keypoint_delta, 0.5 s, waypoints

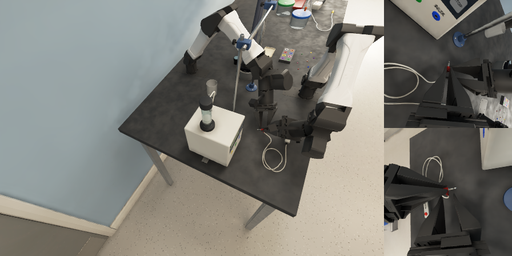R 220 626 426, 3 78 -63, -89 31 35, 24. L 214 607 405, -50 74 45, 16 -44 89, 8. Camera 1479, -9 81 58, 99 11 0

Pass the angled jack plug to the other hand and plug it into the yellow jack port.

R499487532550511539551519532 L493499484493499495492493503
